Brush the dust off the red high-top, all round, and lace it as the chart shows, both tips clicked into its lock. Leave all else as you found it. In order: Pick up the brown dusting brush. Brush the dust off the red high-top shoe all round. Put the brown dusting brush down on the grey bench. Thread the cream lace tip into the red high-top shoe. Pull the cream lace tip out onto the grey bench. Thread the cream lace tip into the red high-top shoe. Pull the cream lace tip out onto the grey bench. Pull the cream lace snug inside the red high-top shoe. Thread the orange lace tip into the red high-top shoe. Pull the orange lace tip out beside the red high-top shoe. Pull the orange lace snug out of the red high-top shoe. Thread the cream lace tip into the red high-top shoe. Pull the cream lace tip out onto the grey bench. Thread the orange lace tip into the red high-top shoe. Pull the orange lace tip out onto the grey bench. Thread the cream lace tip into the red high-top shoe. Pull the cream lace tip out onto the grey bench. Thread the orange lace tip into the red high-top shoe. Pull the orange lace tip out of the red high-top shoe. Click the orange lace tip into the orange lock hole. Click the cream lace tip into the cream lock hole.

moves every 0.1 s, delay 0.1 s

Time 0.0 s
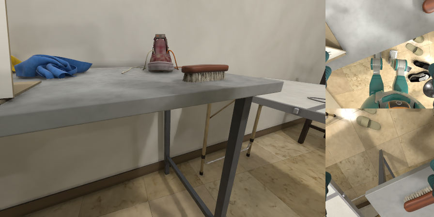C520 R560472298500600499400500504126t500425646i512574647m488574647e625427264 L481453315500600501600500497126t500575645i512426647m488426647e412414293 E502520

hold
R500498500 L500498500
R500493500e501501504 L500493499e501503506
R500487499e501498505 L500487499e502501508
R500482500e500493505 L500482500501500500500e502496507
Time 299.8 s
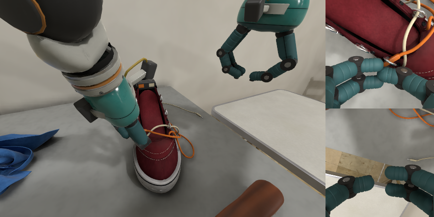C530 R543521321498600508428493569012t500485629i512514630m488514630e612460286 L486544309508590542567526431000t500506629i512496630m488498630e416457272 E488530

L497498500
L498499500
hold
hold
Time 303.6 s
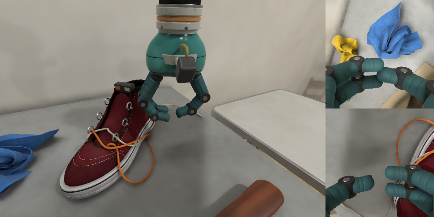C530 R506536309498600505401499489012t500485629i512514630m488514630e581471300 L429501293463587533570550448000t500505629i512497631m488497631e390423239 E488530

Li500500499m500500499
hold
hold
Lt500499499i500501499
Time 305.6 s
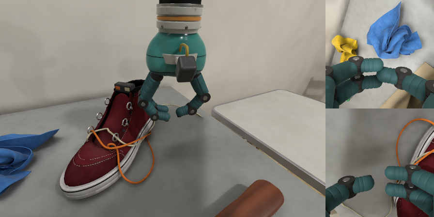C530 R506536309498600505401499489012t500485629i512514630m488514630e581471300 L429501293463587533570550448000t500505629i512496630m488496631e390423239 E488530

hold
hold
hold
hold
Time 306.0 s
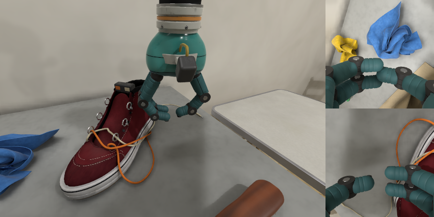C530 R506536309498600505401499489012t500485629i512514630m488514630e581471300 L429501293463587533570550448000t500505629i512496630m488496631e390423239 E488530

hold
hold
hold
hold
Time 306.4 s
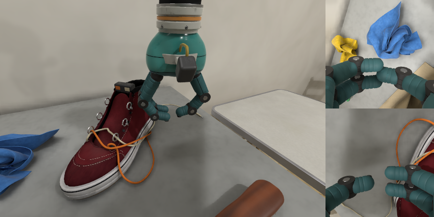C530 R506536309498600505401499489012t500485629i512514630m488514630e581471300 L429501293463587533570550448000t500505629i512496630m488496631e390423239 E488530

hold
hold
hold
hold
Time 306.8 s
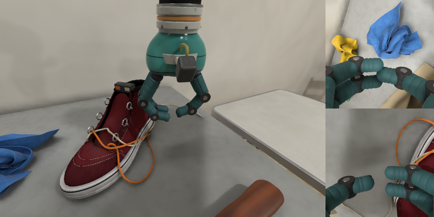C530 R506536309498600505401499489012t500485629i512514630m488514630e581471300 L429501293463587533570550448000t500505629i512496630m488496631e390423239 E488530

hold
hold
hold
hold
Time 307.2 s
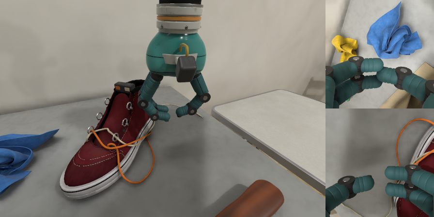C530 R506536309498600505401499489012t500485629i512514630m488514630e581471300 L429501293463587533570550448000t500505629i512496630m488496631e390423239 E488530

hold
hold
hold
hold
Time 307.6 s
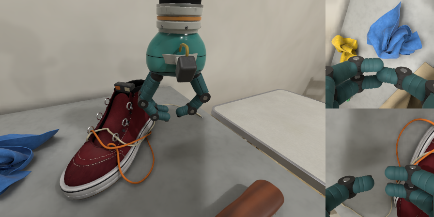C530 R506536309498600505401499489012t500485629i512514630m488514630e581471300 L429501293463587533570550448000t500505629i512496630m488496631e390423239 E488530

hold
hold
hold
hold
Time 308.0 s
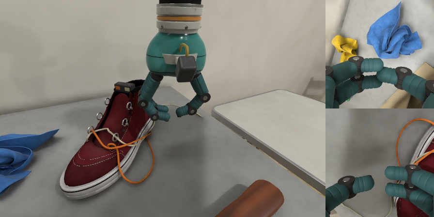C530 R506536309498600505401499489012t500485629i512514630m488514630e581471300 L429501293463587533570550448000t500505629i512496630m488496631e390423239 E488530

hold
hold
hold
hold
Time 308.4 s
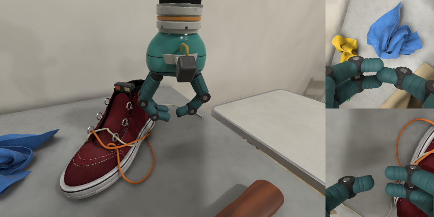C530 R506536309498600505401499489012t500485629i512514630m488514630e581471300 L429501293463587533570550448000t500505629i512496630m488496631e390423239 E488530

hold
hold
hold
hold
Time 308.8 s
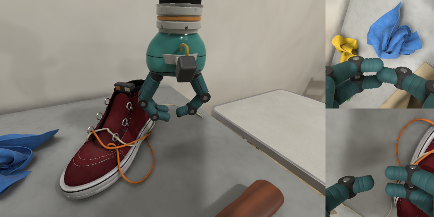C530 R506536309498600505401499489012t500485629i512514630m488514630e581471300 L429501293463587533570550448000t500505629i512496630m488496631e390423239 E488530

hold
hold
hold
hold
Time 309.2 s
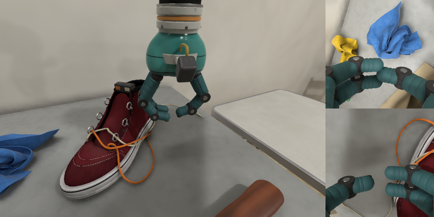C530 R506536309498600505401499489012t500485629i512514630m488514630e581471300 L429501293463587533570550448000t500505629i512496630m488496631e390423239 E488530

hold
hold
hold
hold
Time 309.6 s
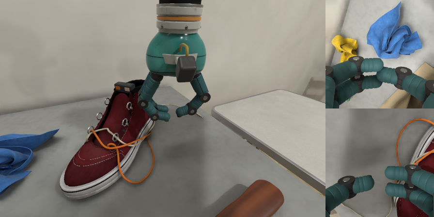C530 R506536309498600505401499489012t500485629i512514630m488514630e581471300 L429501293463587533570550448000t500505629i512496630m488496631e390423239 E488530

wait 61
R499509496499495499500t500495500i500505500m500505500 L502501502496509502500
R498518492497489499500t500494500i500506500m500506500 L506502504491520504500t500505500i500495500m500495500e503498502
R498522490496487498500 L509503507486533507500t500515501i500485501m500485501e504499504
R499519491497489499500 L512503509482543509500t500520501i500482500m500480500e504499505
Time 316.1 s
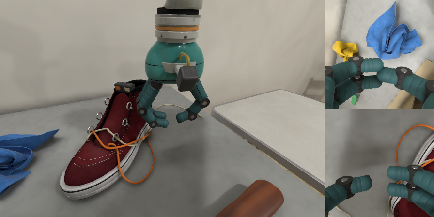C530 R506539307499600504401499484017t500482629i512516630m488516630e580473300 L430501294464587533564549440000t500505629i512496630m488496631e391423239 E488530

R499512494498493499500 L514505509481548509500i500484500m500484500e505501507
L515505509481551509500e504502507
L514504509483552509500m500496500e504503507
R500500500 L514504509484552508500e504504508
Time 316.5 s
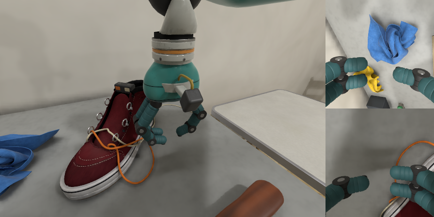C530 R505545304500600500405500470024t500479629i512520631m488520630e579476300 L436503298474592529498530405031t500525630i512477630m488477631e393423242 E488530

L514505509485552507500e503505508
L514505510487553507500e503506508
L514503510489553506500e503506508
L514504510490554506500e503508509
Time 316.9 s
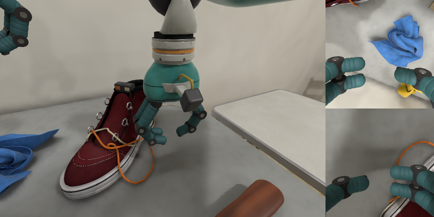C530 R505545304500600500404500470024t500479629i512520631m488520630e579476300 L442505302484595525428506431034t500526630i512475630m488475631e394425246 E488530

L514506509491554505500e502510509
L514503510493554505500e502509508
L513505509494554504500e502511509
L514506509494555503500e502512510
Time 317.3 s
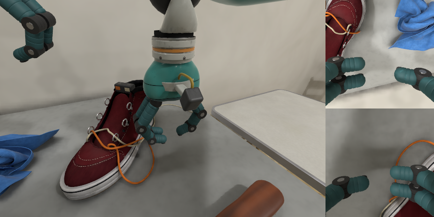C530 R505545304500600500404500470024t500479629i512520631m488520630e579476300 L448507306494598521400493502034t500526630i512475630m488475631e396429249 E488530

L514503510497555503500e503511509
L514504510498555502500e503513509
L514505509499555501500e502514509
L513505509501555500500e502515509
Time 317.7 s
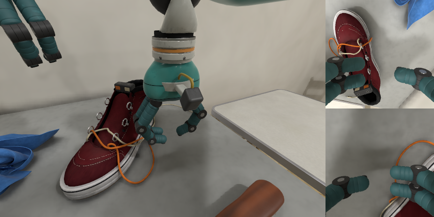C530 R505545304500600500404500470024t500479629i512520631m488520630e579476300 L455509310504599516434491574034t500526630i512475630m488475631e397434254 E488530

L514506509503555500500e502516509
L513503510504552499500e504515509
L511503507503542499500e504513508
L508503505503530499500e503510505
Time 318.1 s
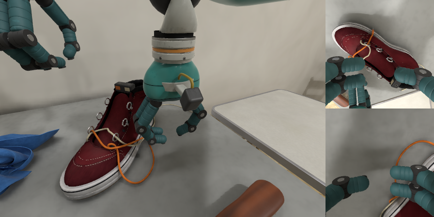C530 R505545304500600500404500470024t500479629i512520631m488520630e579476300 L461511314514598511506488599034t500526630i512475630m488475631e398441258 E488530

L504502502502516500500
L501500501501505500500
hold
hold
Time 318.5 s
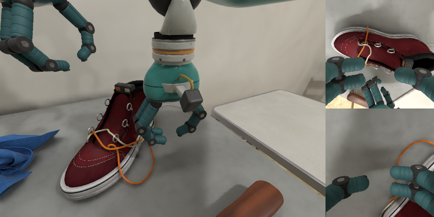C530 R505546304500600500404500470024t500479629i512520631m488520630e579476300 L463512315517598509534486593034t500526630i512475630m488475631e399444259 E488530

Rt500497500i500504500m500504500 L498505499497496496500t500493500i500504500m500504500
R500498500t500495500i500505500m500505500 L497511498493491492500t500492500i500510500m500505500
R500489500 L495520498487486488500i500505500m500505500
R500477500 L494526497482482485500i500505500m500505500
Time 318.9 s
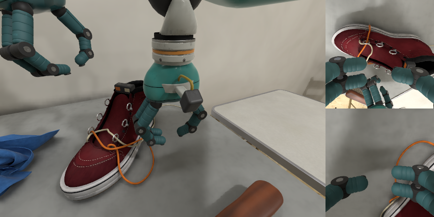C530 R505546304500600500404500470029t500476629i512523631m488522630e579476300 L462514314523597505527489596026t500521630i512479631m488478631e398446259 E488530

R500462500 L493531496479480483500i500503500m500505500
R498451501501497500500 L493531496478480484500t500499500i500503500m500504500e494532500
R490454506503486501500 L495529496481484488500t500502500i500501500m500501500
R482464513505473501500 L496528497486489492500t500498498i500503499m500502499
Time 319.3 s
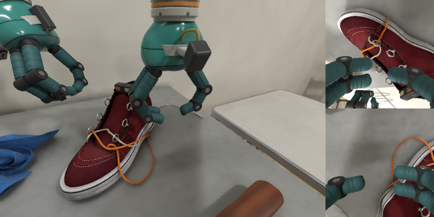C530 R505533304500600500405500470034t500474629i512525631m488525630e580468300 L460525313543590489503511599018t500518630i512483631m488483631e395459258 E488530

R473475519508459501500 L498526499492494495500t500498500i500501500m500501500
R467483523511452500500e476487503 L499524500t500497499i500502499m500503499
R464488525511455499500 L500519500t500499500i500500501m500501500
R463491525510462498500 L500513500
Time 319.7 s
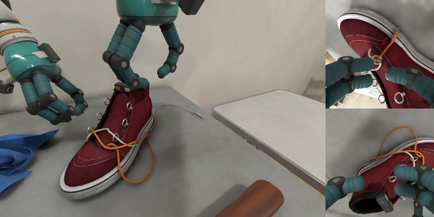C530 R494518312495599510434505425034t500474629i512525631m488525630e572461302 L459537312554582480491529595014t500516629i512485630m488485630e395469259 E488530

R468497521506477499500 Lm500499500
R476501515503491500500 L500502500
R488501508
R496500502501499500500
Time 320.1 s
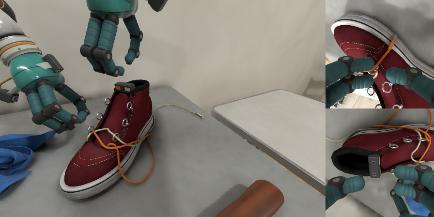C530 R481516321492598517466513407034t500474629i512525631m488525630e560460302 L459541312554582480491529595013t500516629i512485631m488485630e396471259 E488530

R500500500
hold
R501502501
R500510504500501500500
